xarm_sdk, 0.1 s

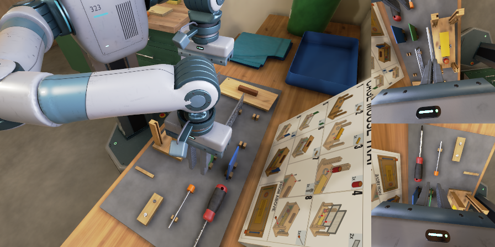R 710 -109 909, 0 0 -100, -93 -36 0, 22. L 572 40 982, 1 1 -100, -93 -36 -1, 4. Base. Camera 904 -269 1362, -55 38 -75, 63 78 -7
right.set_servo_cartesian([710.0, -108.7, 909.0, -179.9, 0.0, -69.2])
right.set_gripper_position(146)
left.set_servo_cartesian([571.7, 40.4, 981.5, -179.3, 0.3, -68.9])
left.set_gripper_position(25)
base.move(0.0, 0.0, 0.0)

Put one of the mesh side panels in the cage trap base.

right.set_servo_cartesian([710.2, -108.6, 908.6, -179.8, -0.1, -69.2])
left.set_servo_cartesian([560.2, 13.0, 972.6, -179.7, 0.1, -68.9])
left.set_gripper_position(1)
